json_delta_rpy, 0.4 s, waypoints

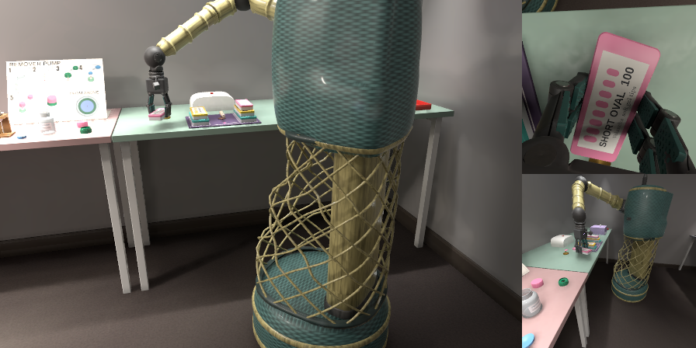R 750 92 861, 1 0 -100, 88 48 1, 57. Base. Camera -579 1273 1233, 53 -77 -36, -83 -56 -1

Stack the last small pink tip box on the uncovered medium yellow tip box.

{"arm": {"position": {"x": -51.5, "y": -79.0, "z": 34.1}, "rotation": {"roll": 0.1, "pitch": 0.3, "yaw": 10.8}, "grip": 0.48}, "base": {"forward": -0.1, "left": 0.0, "turn_left": 0.0}}
